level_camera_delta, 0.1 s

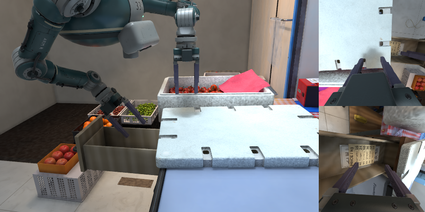R -113 387 847, 62 77 -14, 75 -64 -17, 80. L 78 244 818, -2 100 -9, -100 -1 2, 52. Camera 1237, -2 34 94, 100 5 0

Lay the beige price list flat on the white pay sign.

R494444502498500493500 L500500500500500500500
